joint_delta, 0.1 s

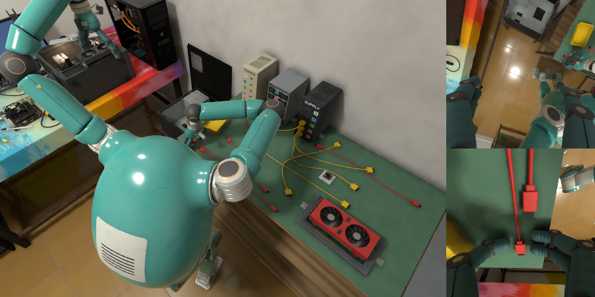R joints 115 34 -80 121 76 -78 -46, 360 70 803, 12 18 -98, -93 35 -5, 28, tips 0 -23 129, 12 23 130, -12 21 130. L joints 47 146 5 83 -35 115 -77, 329 389 1221, 0 0 -100, 0 -100 0, 126, tips 0 75 145, 12 -74 147, -12 -74 147. Torso joints 361. Base. Camera -271 -395 1722, 55 28 -79, 41 -91 -4

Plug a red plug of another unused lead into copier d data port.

R512503513504517491503502t500501500i500505504m500500500 B500500500
